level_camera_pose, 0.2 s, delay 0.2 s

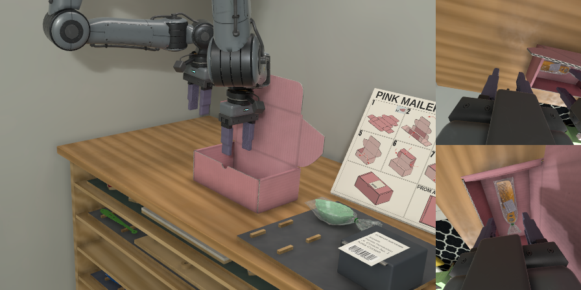R 69 492 1408, -1 100 1, 77 0 64, 60. L -37 431 1558, -3 100 4, 64 5 -76, 40. Base. Camera 603, 1 33 94, 100 -4 0
R517623602499600501577500564060 L491608640497600504564505424040 B500500500

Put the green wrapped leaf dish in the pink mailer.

R528616587500600500575500566075 L491608640497600504565505424040
